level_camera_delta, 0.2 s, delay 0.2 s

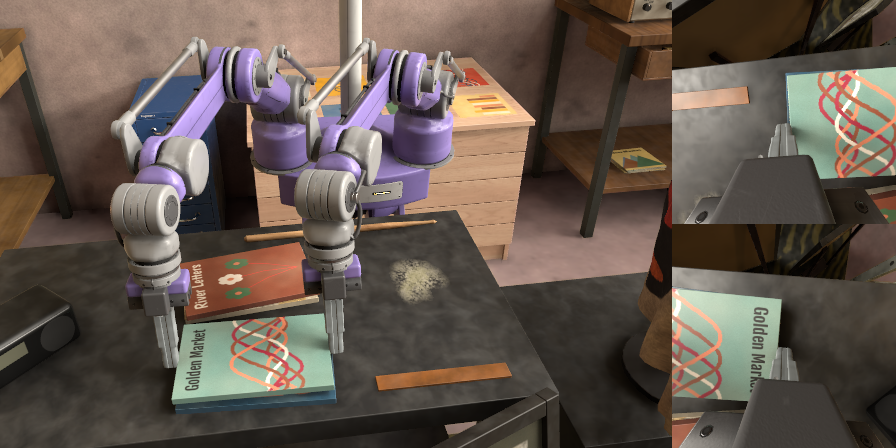R -260 651 663, 0 99 -14, -100 -1 -10, 0. L -17 651 687, 3 99 -17, -99 1 -11, 0. Camera 686, -1 54 84, 100 3 0

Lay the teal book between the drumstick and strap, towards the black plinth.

R506487501500499498500 L493486501500501502500
